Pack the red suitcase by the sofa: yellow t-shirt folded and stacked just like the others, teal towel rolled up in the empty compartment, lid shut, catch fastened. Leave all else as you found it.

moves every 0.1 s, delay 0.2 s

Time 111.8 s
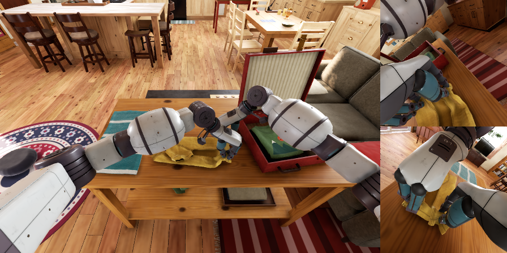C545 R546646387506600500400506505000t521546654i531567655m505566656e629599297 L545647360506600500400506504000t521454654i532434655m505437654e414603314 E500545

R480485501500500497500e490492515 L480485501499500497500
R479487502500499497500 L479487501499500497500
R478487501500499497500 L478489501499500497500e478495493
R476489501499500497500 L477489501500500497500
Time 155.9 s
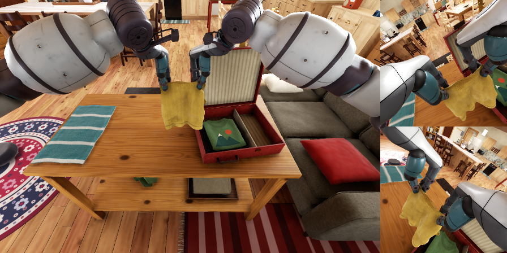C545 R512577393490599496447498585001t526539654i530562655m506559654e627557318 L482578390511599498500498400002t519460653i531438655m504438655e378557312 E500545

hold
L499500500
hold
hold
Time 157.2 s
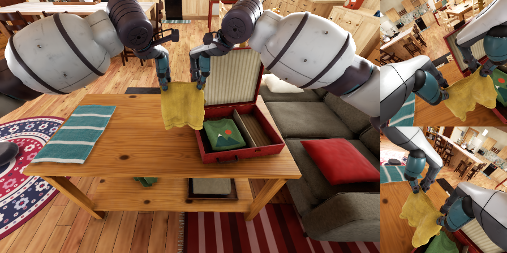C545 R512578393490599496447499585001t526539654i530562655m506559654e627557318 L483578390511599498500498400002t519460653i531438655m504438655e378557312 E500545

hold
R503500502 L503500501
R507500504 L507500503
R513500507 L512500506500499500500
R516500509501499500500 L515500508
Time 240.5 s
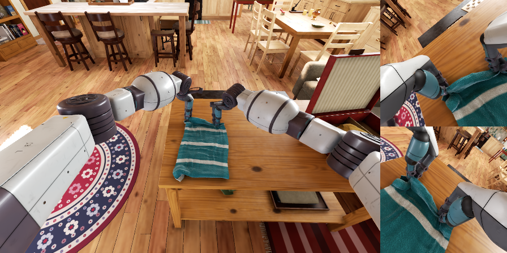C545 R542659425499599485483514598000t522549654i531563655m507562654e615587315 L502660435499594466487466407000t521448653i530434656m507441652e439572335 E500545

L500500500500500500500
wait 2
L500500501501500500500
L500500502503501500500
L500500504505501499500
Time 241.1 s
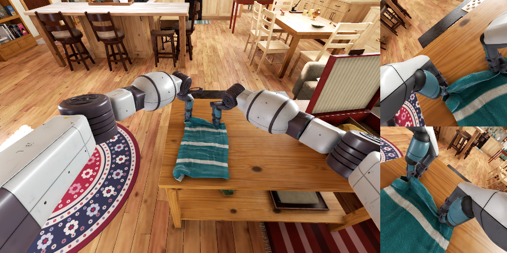C545 R542659425499599486483514598000t522549654i531563655m507562654e616587315 L502660435499594466486466407000t521448653i530434656m507441652e438572335 E500545

L500500505506501499500
L499500507507501499500
L499501508508501499500
L499501508508501498500
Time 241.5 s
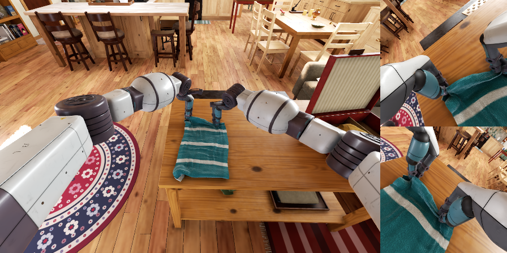C545 R542659425499599486483514598000t522549654i531563655m507562654e616587315 L503660437499596472485473405000t521448653i530434656m507441652e435573334 E500545

L501501507507501498500
L500500505505501499500
L499501504503501500500
hold
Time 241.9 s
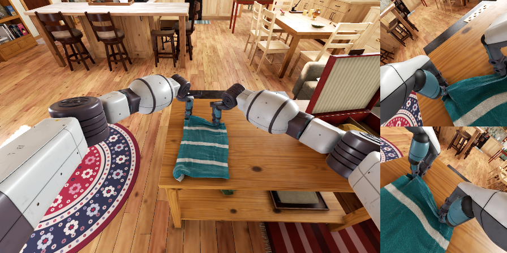C545 R542659425499599486483514598000t522549654i531563655m507562654e616587315 L503660440501598482483483403000t521448653i530434656m507441652e432574333 E500545

hold
hold
L499500501t505465483i498528487m500505497
L499500501501500499500t504479491i498515494m500497500
L499500502502500499500t502505498i499493498m499487501
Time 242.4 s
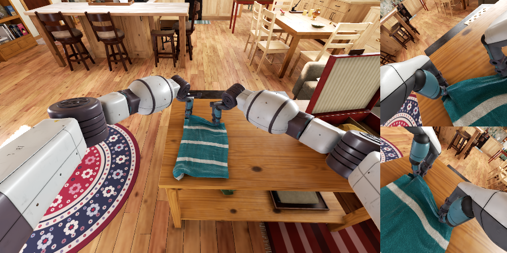C545 R542659425499599486483514598000t522549654i531563655m507562654e616587315 L503660441500599484482484403000t520448653i530434656m507441652e432574333 E500545

L498500502503499500500t502523500i500479500m500473503
L498500502503499500500t503527501i501476499m500475503
L500499502503500499500t501526501i501478499m500482502
L501500501503500499500t500511500i500491499m500491500
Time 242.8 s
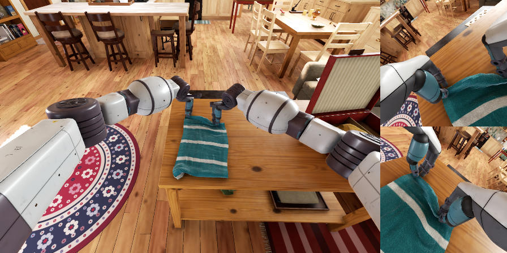C545 R542659425499599486484514598000t522549654i531563655m507562654e616587315 L503660442501599487483488402027t522465653i530417655m506418654e430574333 E500545

L501499501503500499500t499502500i500499500
L500499501503500500500m500498500
L501498501503500500500
L501498501503500500500
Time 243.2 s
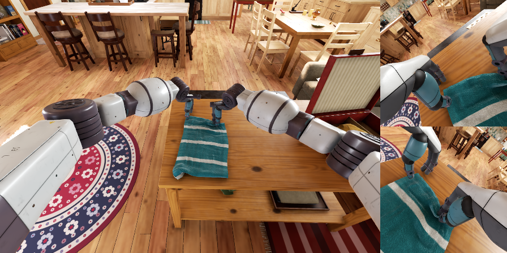C545 R542659425499599486483514598000t522549654i531563655m507562654e616587315 L503660442502600491482491402047t522476653i530408655m506409654e429574333 E500545

L501498501502500499500
L500498501502500499500
Le497496501
L501499500501500500500
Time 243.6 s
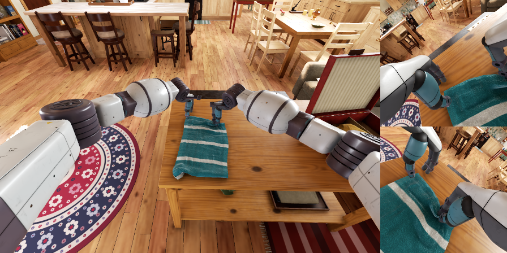C545 R542659425499599486483514598000t522549654i531563655m507562654e616587315 L503659443503600495482495402045t521475653i530410655m506409655e427574332 E500545

L501498500
hold
hold
hold
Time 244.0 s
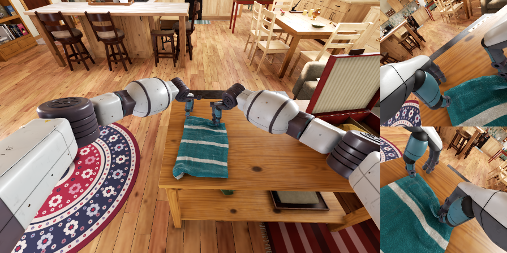C545 R542659425499599486483514598000t522549654i531563655m507562654e616587315 L503658443503600496482496402045t521475653i530410655m506409655e426573332 E500545

L501500498501501500500
L501500496
L502500492501502499500
L502499490501502499500
L503500488501502498500
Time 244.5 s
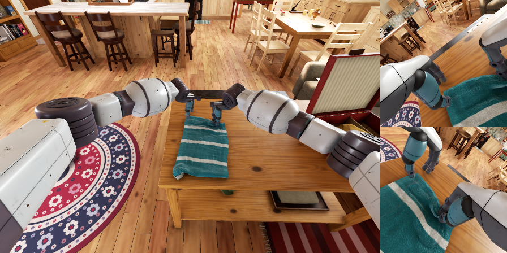C545 R542659425499599486483514598000t522549654i531563655m507562654e616587315 L504658441503600497481497402045t521475653i530410655m506409655e424573332 E500545

L504500487501503498500
L505501486501503499500
L505501487502502499500
L506502487
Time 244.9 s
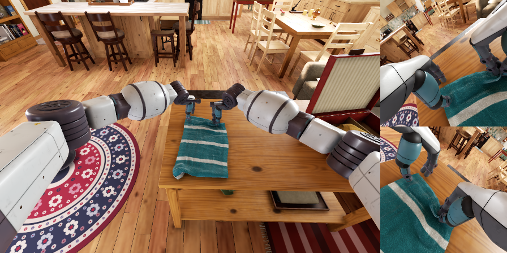C545 R542659425499599486483514598000t522549654i531563655m507562654e616587315 L505658437505600499477500403045t521475653i530410655m506409655e419574330 E500545

L504505488501501499500
L502507492501501500500
L500509496500501500500
L501508498
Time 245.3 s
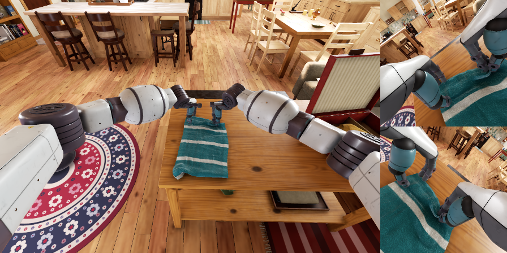C545 R542659425499599486483514598000t522549654i531563655m507562654e616587315 L507659432506600500476502403045t521475653i530410655m506409655e417575329 E500545

L501505499e502499501
L501504499
Lt501500500
hold
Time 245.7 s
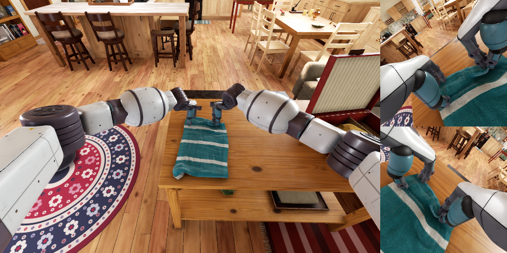C545 R542659425499599486483514598000t522549654i531563655m507562654e616587315 L507661432506600500475502403045t520474653i530410655m506409655e417576329 E500545

hold
Lt502501500
Lt501497500i500505500m500504500
L499503499t501495500i500506500m500505500
L499503498i500506500m500505500
L499503498t501495500i500506500m500505500
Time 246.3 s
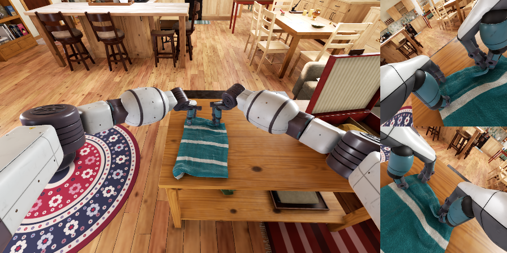C545 R542659425499599486483514598000t522549654i531563655m507562654e616587315 L507661432506600500475502403042t520474653i530412655m506411654e417576329 E500545

L499503498t501496500i500506500m500505500
L499503498t501496500i500506500m500505500
L499503498t500495500i500507500m500505500
L500503498i500507499m500505500
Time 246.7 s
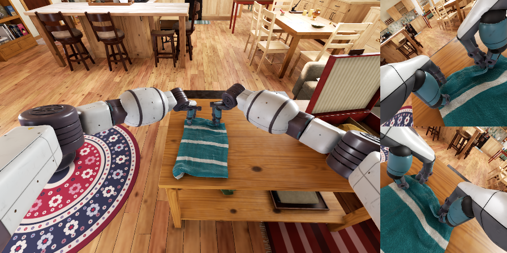C545 R542659425499599486483514598000t522549654i531563655m507562654e616587315 L507661431506600500475502403032t521470653i530418655m506416654e416576329 E500545

L500503498t500495500i500507499m500505500
L499503498t500495500i500506500m500505500
L499503498t501495500m500504500
L499503498t501494500i500505500m500504500
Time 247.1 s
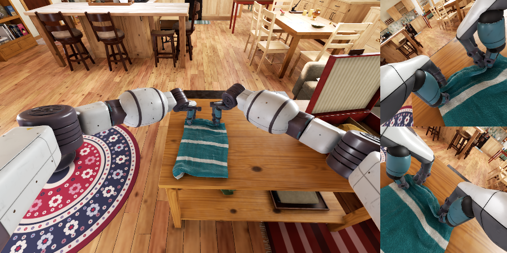C545 R542659425499599486483514598000t522549654i531563655m507562654e616587315 L507661430506600500475502403020t521465653i530427654m506423654e415576328 E500545

L499503498t500494500i500507500m500504501
L499503498t500494499m500504500
Lt500493499i500507499m500505500
Lt500493500i500507499m500505500
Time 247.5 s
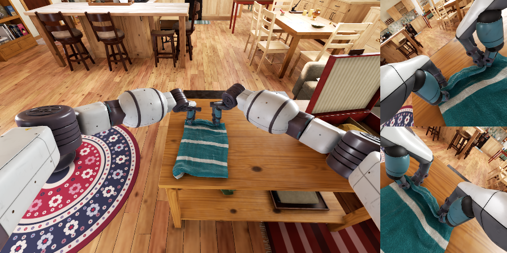C545 R542659425499599486483514598000t522549654i531563655m507562654e616587315 L507661429506600500475502403010t521460654i530432656m506428655e414576328 E500545

Lm500505500
Lt500500499m500505500
L499504499t500500499m500506499
Lm500507499
